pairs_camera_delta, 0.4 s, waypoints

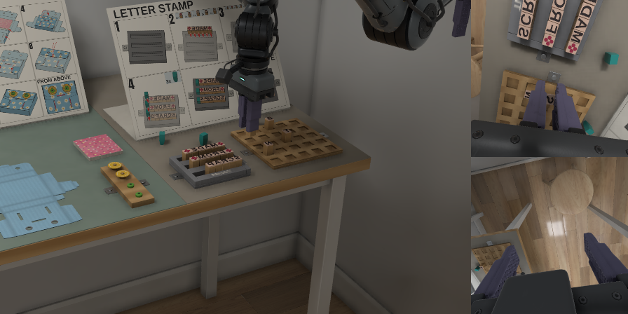R 471 -230 1519, -5 89 46, 50 42 -75, 94. L 29 -72 1687, -5 89 46, -60 -40 69, 15. Base. Camera 794, 5 -89 -46

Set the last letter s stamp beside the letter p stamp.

R: position x=+0 y=+0 z=+0 | L: position x=-80 y=+43 z=-87 rotation rx=-0.2 ry=+4.0 rz=+2.6 grip=-7 | base forward=+0 left=+0 turn_left=+0.0
